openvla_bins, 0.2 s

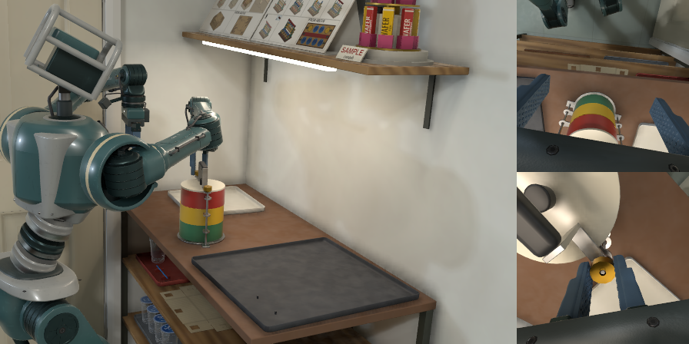R -190 -1 2069, -4 97 25, -98 -8 17, 24. L -362 -69 1867, -6 97 25, -34 -26 90, 110. Base. Camera 725, 5 -97 -26

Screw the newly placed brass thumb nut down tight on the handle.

128 128 128 128 133 129 0 128 128 128 128 128 128 255 128 128 128
